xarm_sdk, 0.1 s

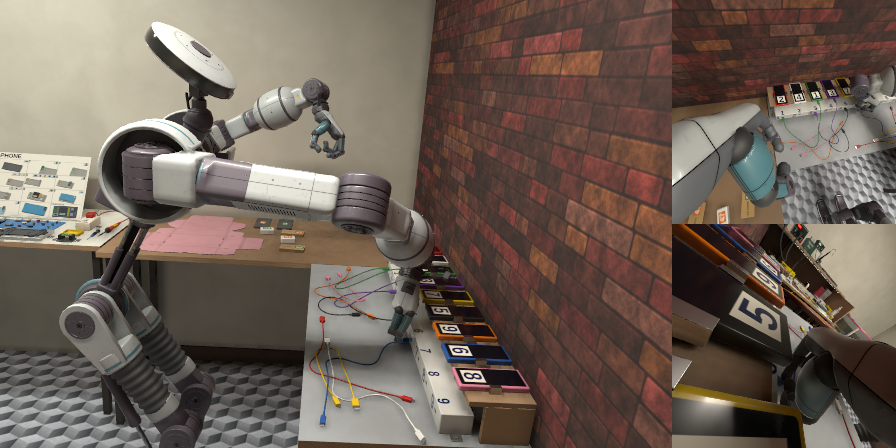R 679 -111 21, -18 -8 -98, -31 -94 14, 0, tips 20 53 132, 27 69 139, 9 54 88. L 451 484 421, -34 -48 -81, -91 -6 42, 9, tips 24 -37 133, 26 -80 135, 9 -54 93. Base. Camera 435 -1366 707, 4 96 -28, 100 -2 6
right.set_servo_cartesian([678.9, -110.6, 21.0, 172.2, 8.4, -19.3])
right.set_gripper_position(0)
right.move_thumb(20.0, 52.6, 131.8)
right.move_index(26.7, 69.4, 139.2)
right.move_middle(9.1, 54.1, 87.9)
left.set_servo_cartesian([450.5, 483.6, 420.7, 152.8, -24.7, -74.2])
left.set_gripper_position(68)
left.move_thumb(24.2, -37.0, 133.2)
left.move_index(26.0, -79.7, 134.9)
left.move_middle(8.7, -54.1, 92.6)
base.move(0.0, 0.0, 0.0)

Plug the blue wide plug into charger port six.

right.set_servo_cartesian([695.0, -111.9, 23.9, 172.3, 7.9, -19.2])
right.move_thumb(24.5, 52.8, 131.3)
right.move_index(28.7, 60.3, 133.1)
right.move_middle(9.1, 54.2, 88.2)
left.set_servo_cartesian([453.6, 483.5, 419.2, 152.6, -24.7, -74.1])
left.set_gripper_position(65)
left.move_thumb(24.4, -37.5, 133.1)
left.move_index(25.3, -80.3, 134.7)
left.move_middle(8.7, -54.1, 92.8)
